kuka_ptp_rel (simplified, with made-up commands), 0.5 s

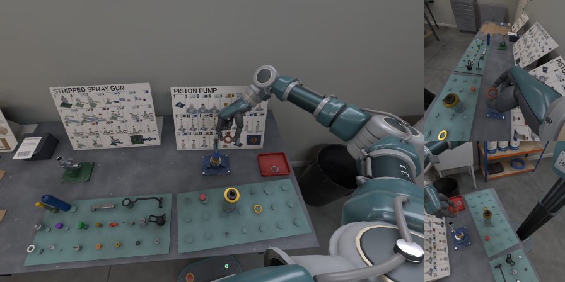R joints 54 53 -62 84 115 -78 -39, 474 -173 261, -48 18 -86, 37 93 -1, 16, tips 15 24 125, 15 67 125, 6 44 69, -10 41 61, -22 40 55. Torso joints 873. Base. Head -15 55. Camera 124 -24 783, 55 -15 -82, -26 -97 0

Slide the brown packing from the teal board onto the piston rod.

PTP_REL {A1 2.42, A2 -7.65, A3 -1.31, A4 -9.09, A5 -1.76, A6 -0.65, A7 -1.45}
GRIP(1.2)
SET_torso({t1 -0.9})
